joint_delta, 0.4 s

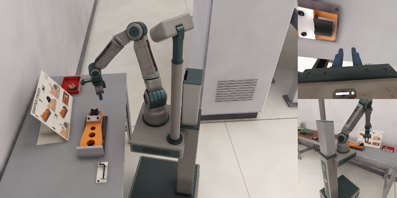R joints 60 28 59 127 -41 45 -3, 440 -90 148, 2 -7 -100, 49 -87 7, 22. Torso joints 545. Base. Camera -200 1219 1356, 18 -73 -66, -98 -21 -4

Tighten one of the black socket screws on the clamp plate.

R483575588508400554188500 B500500500
